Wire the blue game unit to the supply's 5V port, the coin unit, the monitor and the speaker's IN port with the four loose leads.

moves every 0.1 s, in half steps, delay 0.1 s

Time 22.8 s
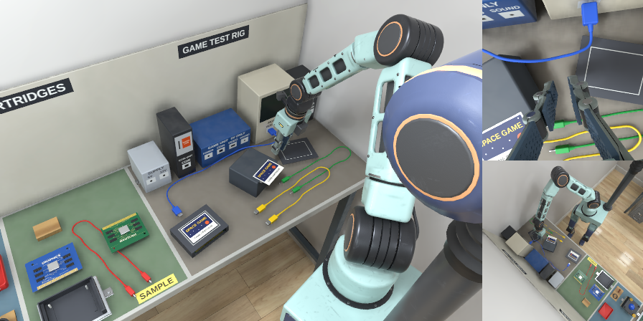C548 R537722470484597517572500569020e580591405

R505486497
hold
hold
hold
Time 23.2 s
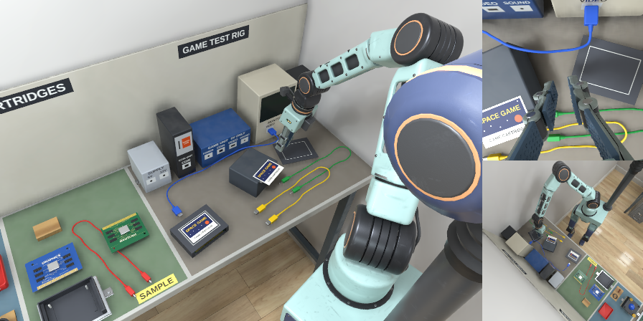C548 R539718469482597516567500575020e585589402

R502498493500486500503
R505496488500470502504
R506494484501458504500
R508494482501446504500e567524498
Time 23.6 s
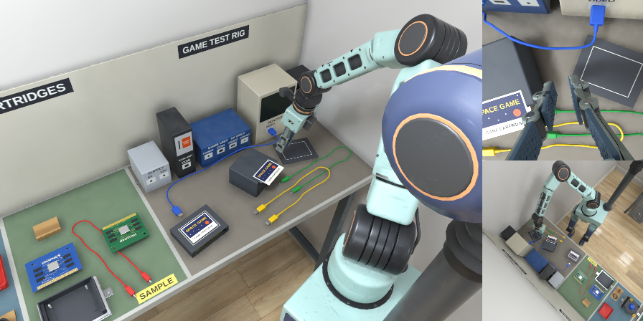C548 R539718467480597514558500581024e588590402

R509492479501440504500
R511492479501440506503
R511494477499440506500
R511494477499438506500
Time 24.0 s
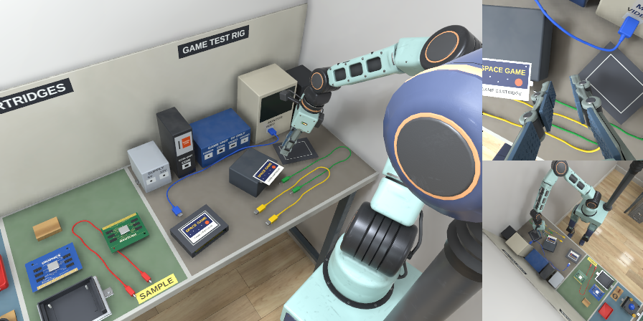C548 R541716463473596505518500598027e602596402

R509492477499438504500
R511492477499438504503
R511492477497440505500
R509498479497442505500e520542516
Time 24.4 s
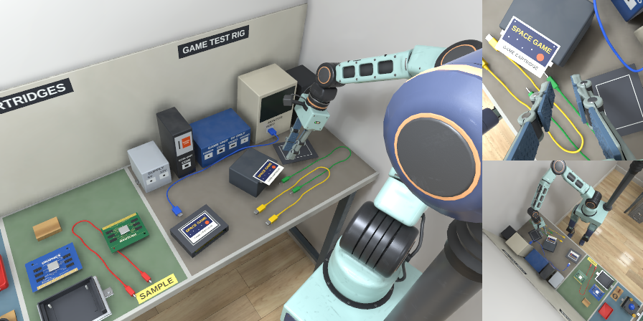C548 R544714458470595491472500596030e611604403

R504526483499454504500
R501552485499470502500
R500556490498484500500
R497546497
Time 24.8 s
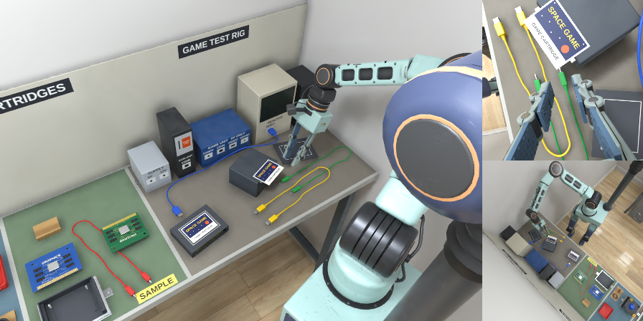C548 R545719454472594480441500581030e614613407

R500526498
hold
hold
hold
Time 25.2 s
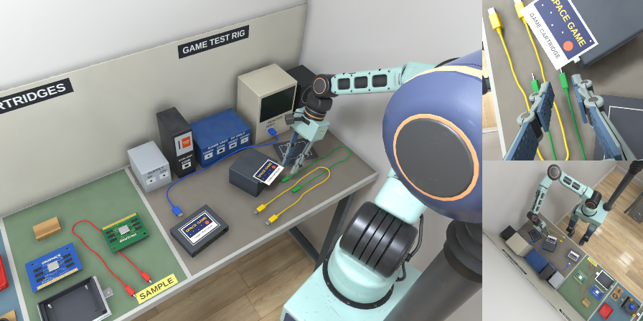C548 R545726453473594479439500579030e614616409

R496520499
R493540496
R495544495
R497536495
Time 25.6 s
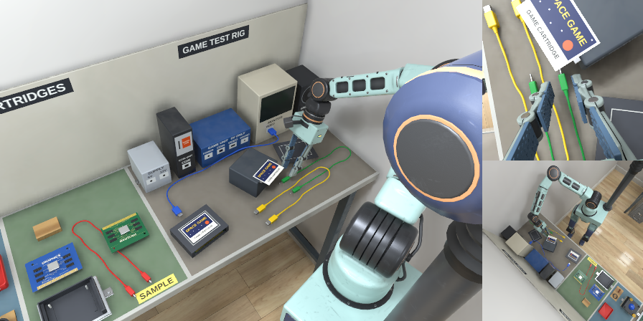C548 R544730453473594479439500579030e613618411

R497532497
R496526499
R498516499
hold
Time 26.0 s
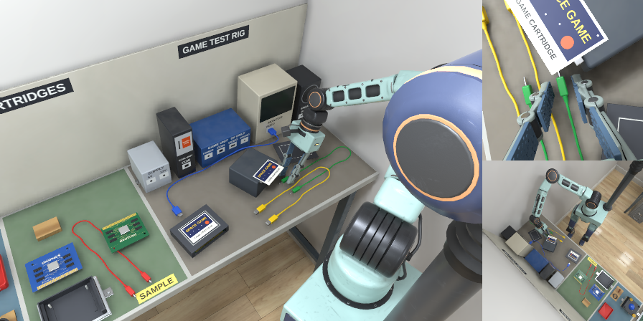C548 R543737452473594479439500579030e612622413

hold
R500498502500500500471
hold
R500500500
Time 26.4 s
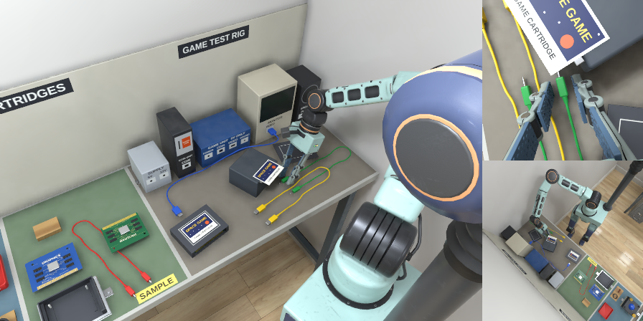C548 R543738452473594479439500579027e612622413

hold
hold
hold
hold
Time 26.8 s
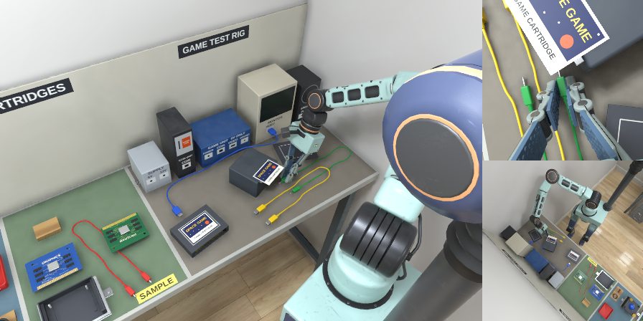C548 R543738452473594479439500579011e612622413

hold
R500476500e506490492
R500450502e506474484
R502436508500506500500e504466481
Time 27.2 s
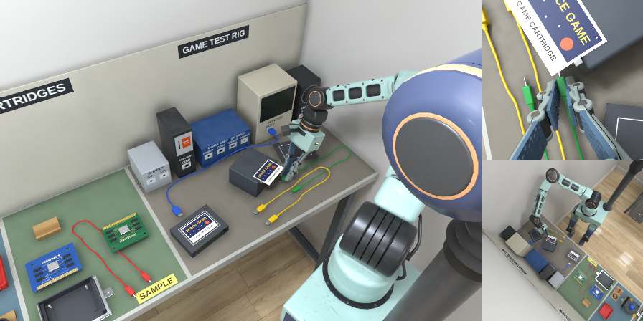C548 R543734452473594479439500579011e613622413

R500436518500514500500e502466481
R504442542500532500500e501472485
R507450564498548500500
R512456575498558500500
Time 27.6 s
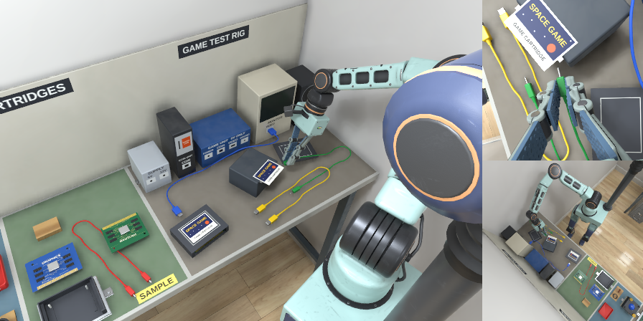C548 R544721459470594484454500589011e613614409

R519460578500564500500
R528470574502566500500
R535482570502566500500
R542492564502566500500
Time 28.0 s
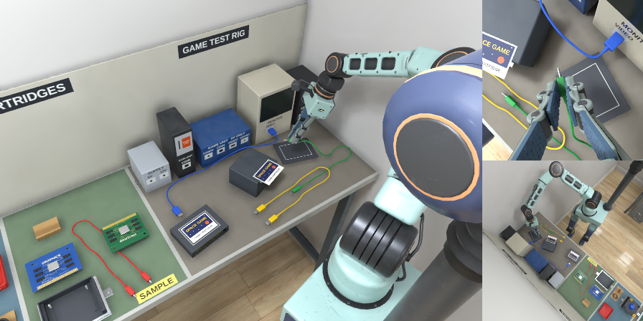C548 R549713475466594500501501600011e611609406

R547494561502566500500
R547496561502566500500
R543500562500566500500
R539504569502566500500e470492511
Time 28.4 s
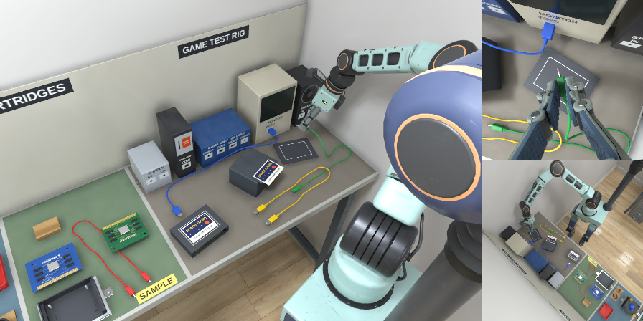C548 R559712489469594517550501587011e609604405

R530510567502560500500
R525522560501548498500
R516536552501534498500
R511552538502518500500
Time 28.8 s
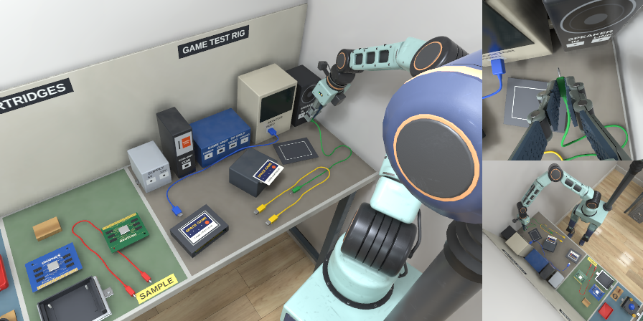C548 R566716503479594527580501560011e601605409

R509558529500508500500
R501544520500502500500
R494524518
R494508510
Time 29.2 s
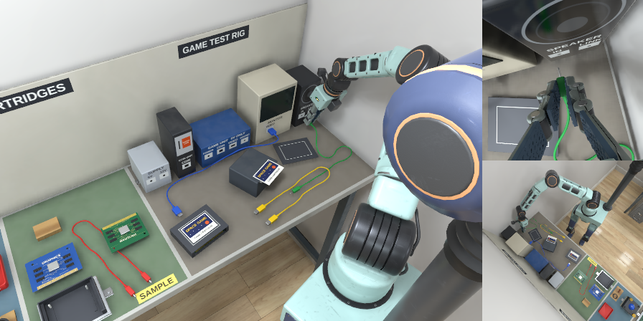C548 R567726509480594529584501555011e599613416

hold
hold
hold
hold
R501500506
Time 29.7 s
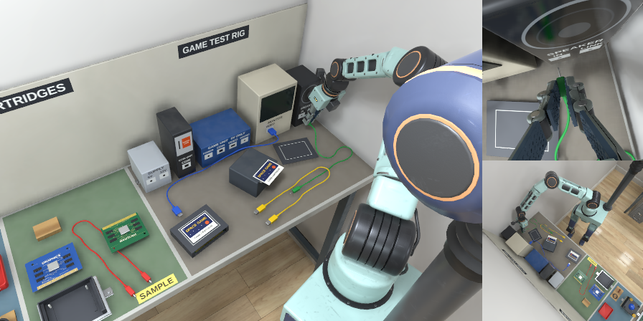C548 R566726510480594529583501555011e598614417

R501500512498500499500
R497502515
R495502514
R493500514500502500500
